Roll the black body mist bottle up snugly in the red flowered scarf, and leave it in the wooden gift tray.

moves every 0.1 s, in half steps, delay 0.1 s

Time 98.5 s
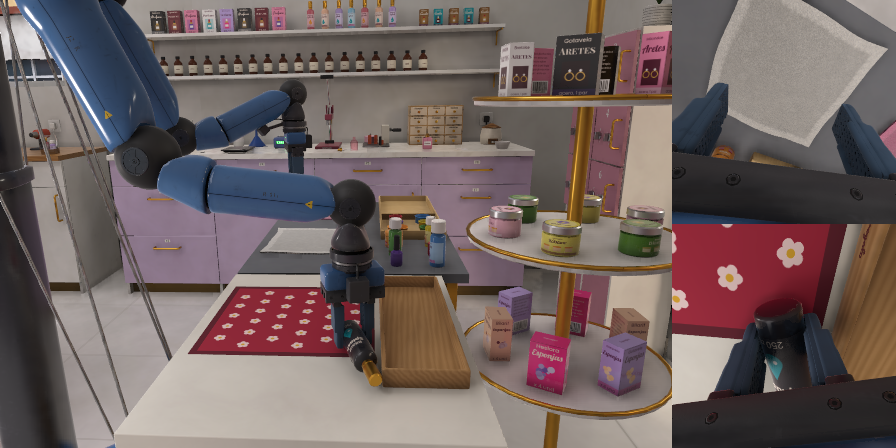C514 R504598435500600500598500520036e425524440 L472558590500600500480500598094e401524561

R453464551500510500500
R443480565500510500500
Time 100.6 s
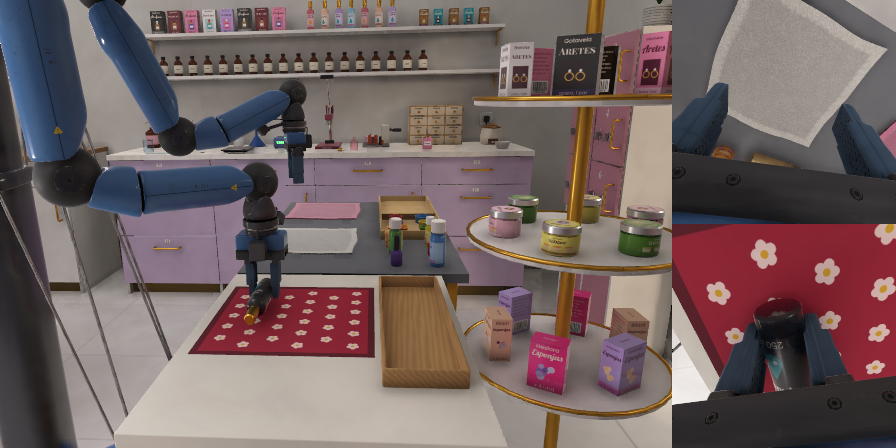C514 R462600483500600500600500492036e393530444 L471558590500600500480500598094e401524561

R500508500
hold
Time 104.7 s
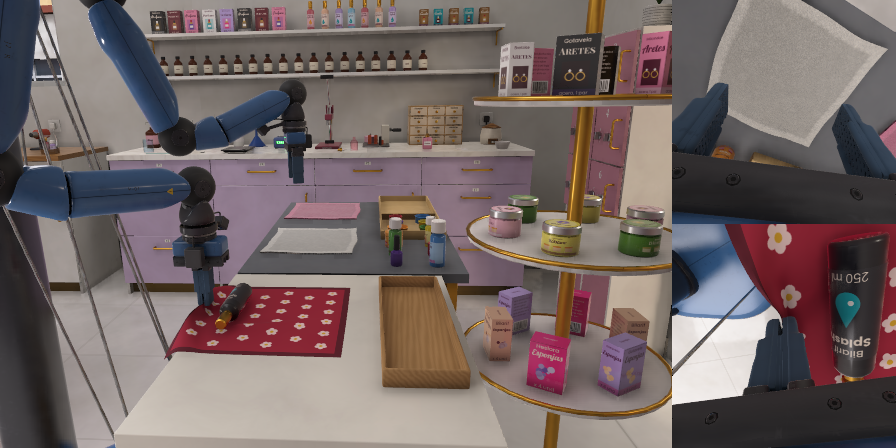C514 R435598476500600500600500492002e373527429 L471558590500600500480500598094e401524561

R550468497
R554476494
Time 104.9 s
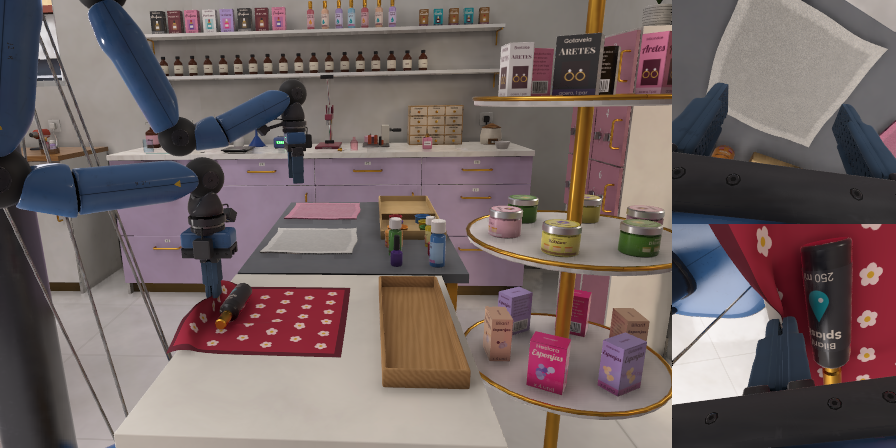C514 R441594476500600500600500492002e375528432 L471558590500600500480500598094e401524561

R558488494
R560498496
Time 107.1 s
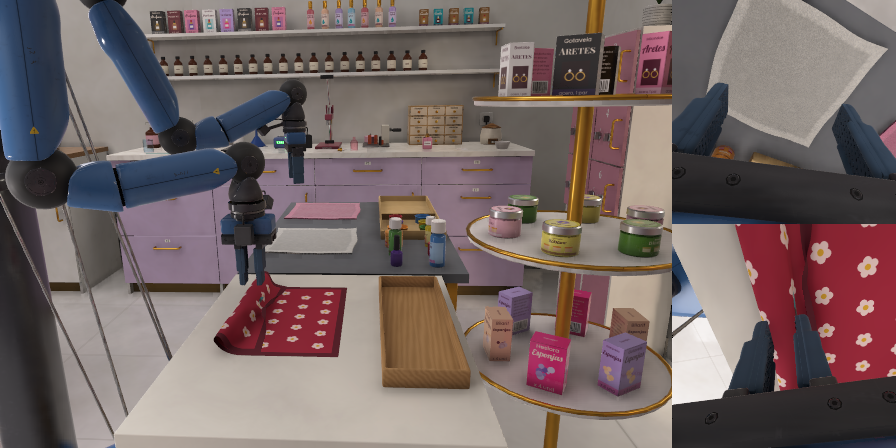C514 R453589475500600500600500492022e381530437 L471558590500600500480500598094e401524561

R472504502
R492502501
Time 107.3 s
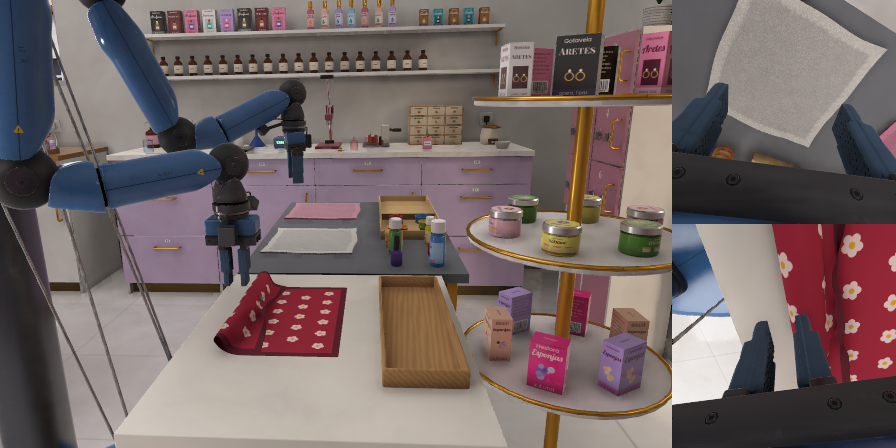C514 R448589475500600500600500492022e378529435 L471558590500600500480500598094e401524561

hold
hold
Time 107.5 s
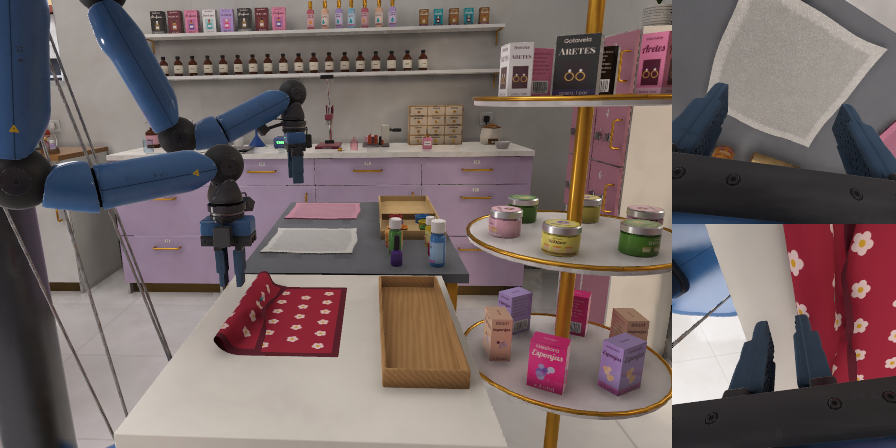C514 R448590475500600500600500492022e378529435 L471558590500600500480500598094e401524561

R498522500
R502540500
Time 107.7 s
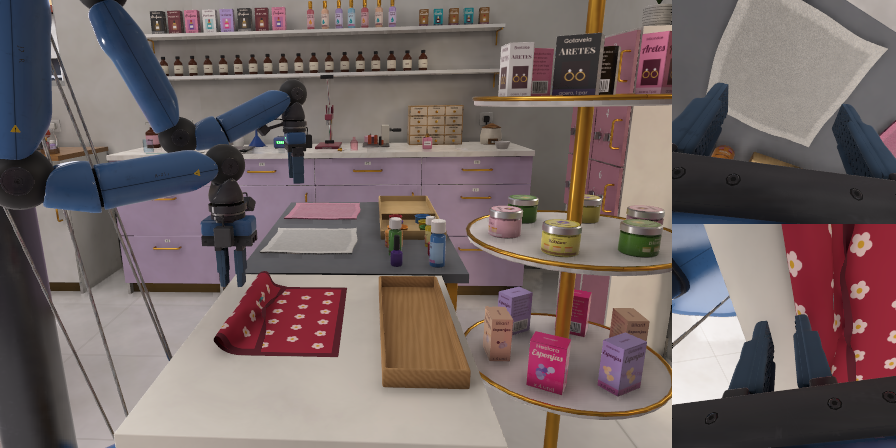C514 R448590475500600500600500492022e379529435 L471558590500600500480500598094e401524561

R522524499
R544500496
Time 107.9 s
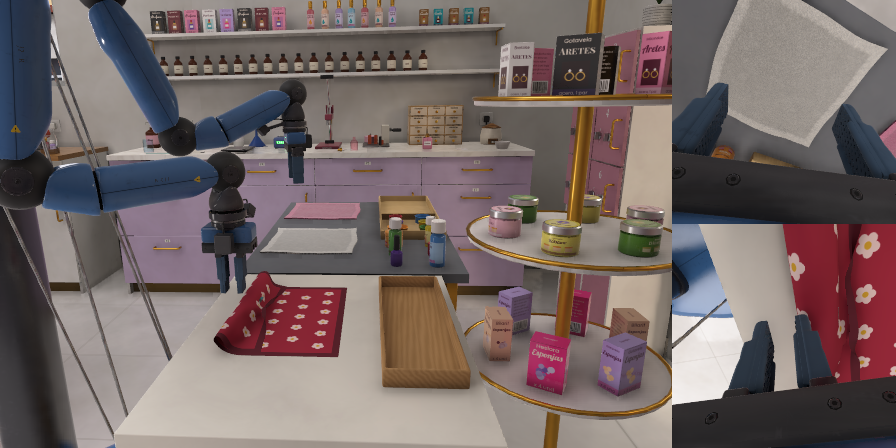C514 R449595475500600500600500492022e380529436 L471558590500600500480500598094e401524561

R552494495
R552500497
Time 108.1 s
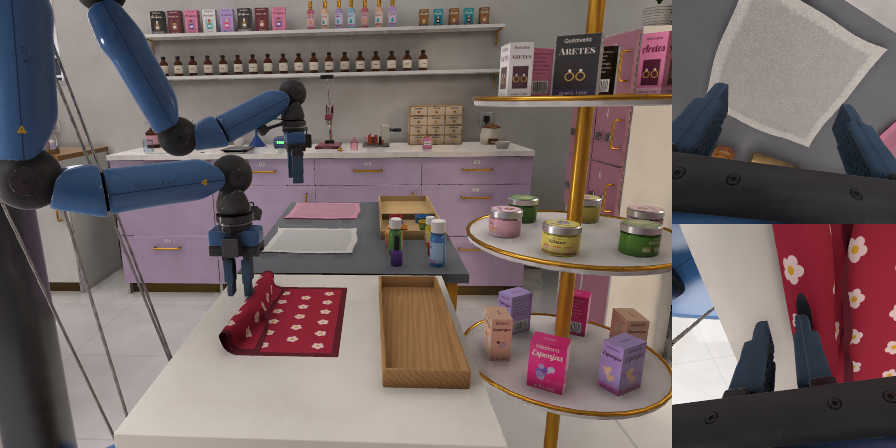C514 R454594474500600500600500492022e384530439 L471558590500600500480500598094e401524561

R552502497
R552504495
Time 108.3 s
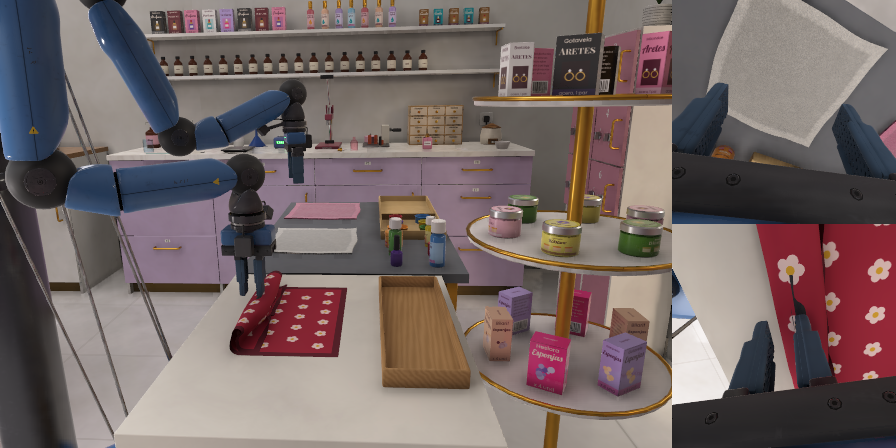C514 R460594474500600500600500492022e389530441 L471558590500600500480500598094e401524561

R552500495
R552496497
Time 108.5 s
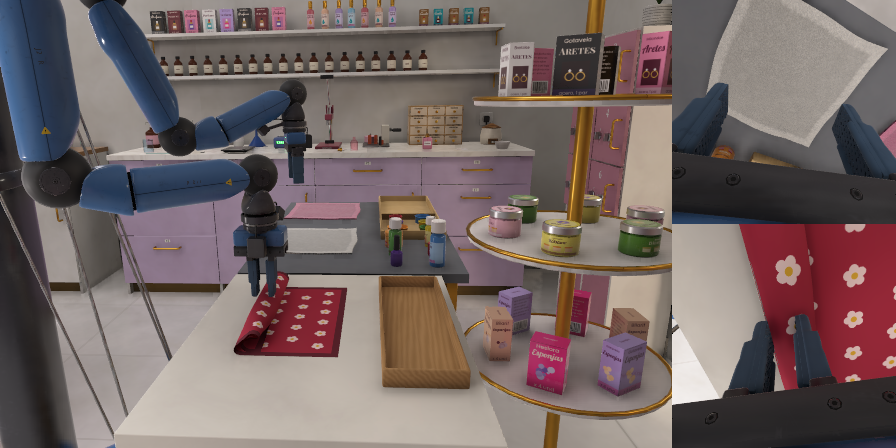C514 R466595474500600500600500492022e393530443 L471558590500600500480500598094e401524561

R552496497
R552500497
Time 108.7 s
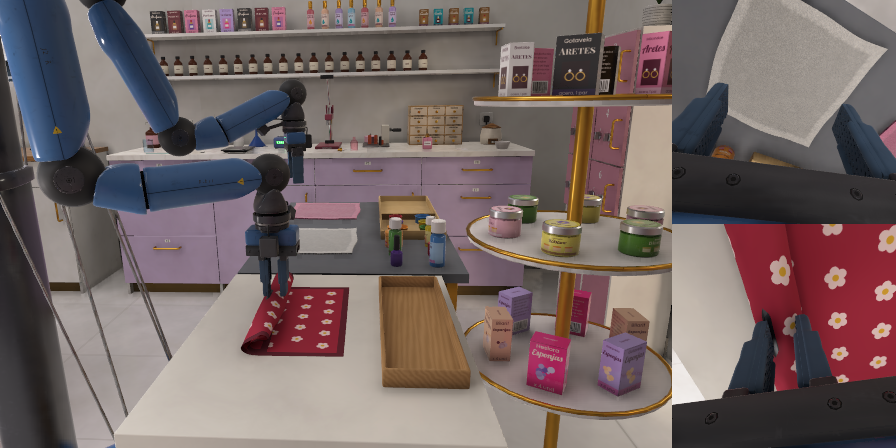C514 R471594473500600500600500492022e398530445 L471558590500600500480500598094e401524561

R552504497
R546508495
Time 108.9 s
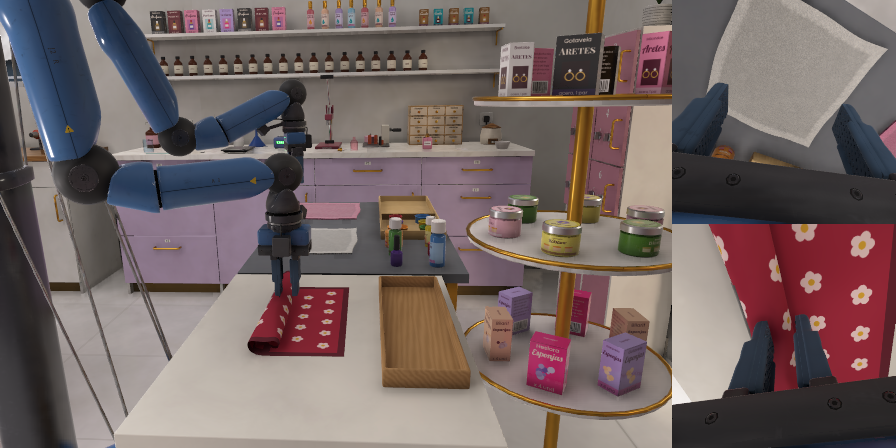C514 R477594473500600500600500492022e404529447 L471558590500600500480500598094e401524561

R518490497
R480472501
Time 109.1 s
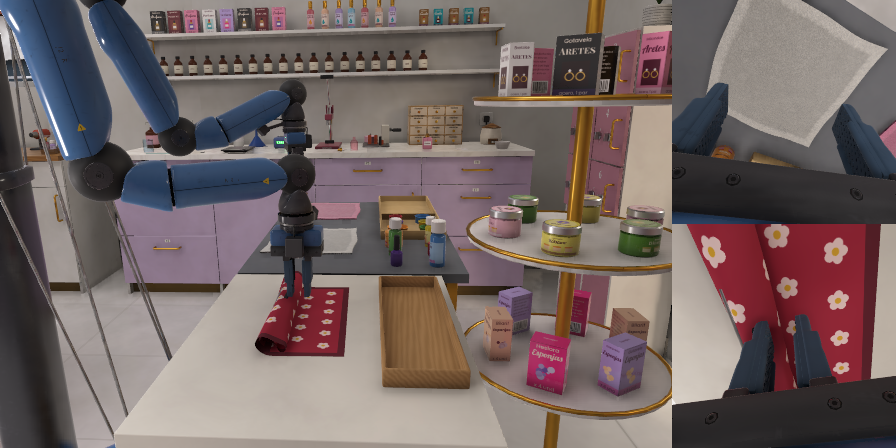C514 R482595472500600500600500492022e406529447 L471558590500600500480500598094e401524561

R440476504
R416494506
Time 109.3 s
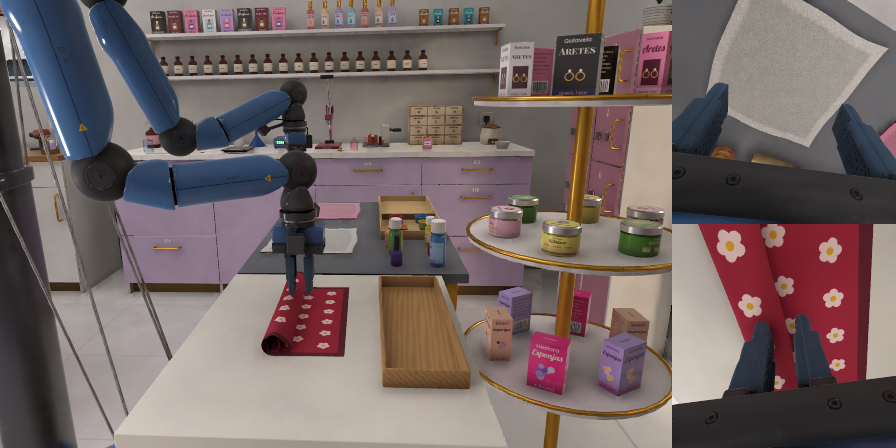C514 R478591473500600500600500492022e400530446 L472558590500600500480500598094e401524561

R432516506
R468528503
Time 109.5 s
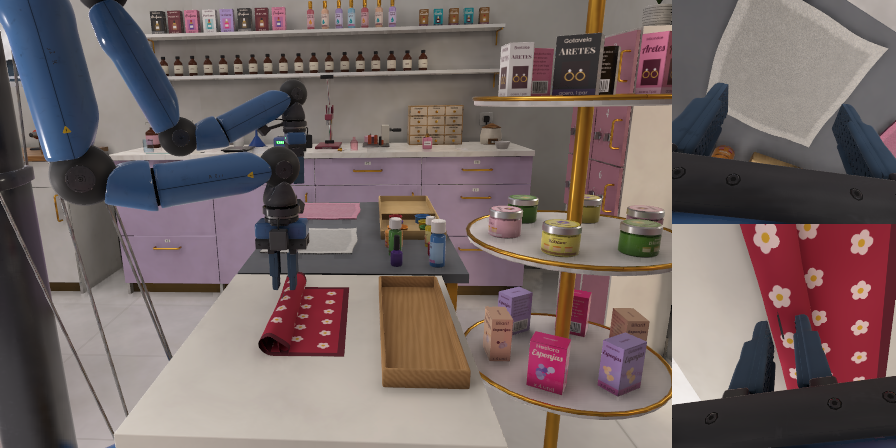C514 R469592473500600500600500492022e394530444 L471558590500600500480500598094e401524561

R510518499
R540502498
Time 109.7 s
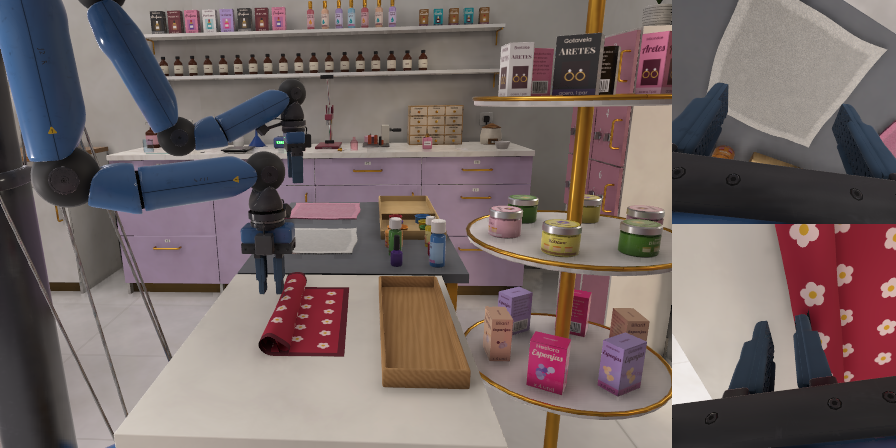C514 R467595473500600500600500492022e394530444 L471558590500600500480500598094e401524561

R554496496
R554500494
